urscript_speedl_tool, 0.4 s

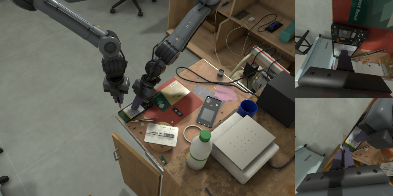R -129 851 629, 0 100 0, 99 0 -12, 11. L -66 921 639, -44 83 -36, 63 0 -78, 0. Camera 1696, -1 80 60, 100 1 0

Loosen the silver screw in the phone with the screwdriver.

speedl(in_tool([0.000, 0.000, 0.000, 0.00, 0.00, 0.00]), a=5) # right
rq_move(254) # right
speedl(in_tool([0.000, 0.000, 0.000, 0.00, 0.00, 0.00]), a=5) # left
rq_move(245) # left
